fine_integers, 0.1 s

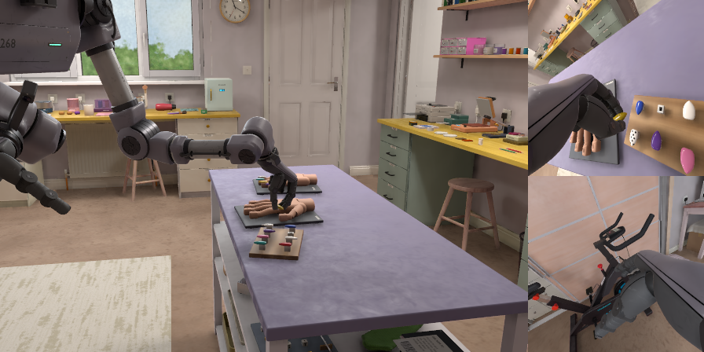R 390 -374 295, 78 -10 -62, -17 -98 -5, 96, tips 15 -12 123, 26 105 124, 5 106 125, -16 106 122, -40 102 103. L 472 429 86, -14 -5 -99, -57 -81 12, 11, tips 15 -32 124, 21 -58 125, 5 -58 125, -12 -42 56, -28 -39 51. Base. Camera 843 -793 489, -31 92 -24, 95 32 0
39011,-37393,29537,27897,-2688,13612,9600,1500,-1204,12307,2592,10543,12443,500,10634,12532,-1610,10619,12174,-3973,10203,10318,47226,42864,8639,29028,-9231,-1789,1118,1478,-3192,12445,2143,-5812,12486,500,-5808,12504,-1170,-4201,5576,-2755,-3922,5109,0,0,0

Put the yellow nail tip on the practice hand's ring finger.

39012,-37386,29539,27878,-2700,13611,9600,1499,-1201,12307,2591,10539,12445,500,10631,12533,-1610,10615,12175,-3972,10200,10320,45202,44867,9051,26778,-13102,-1649,0,1526,-4085,12223,2148,-5379,12338,500,-5384,12326,-1157,-4206,5566,-2731,-3930,5101,7,4,0
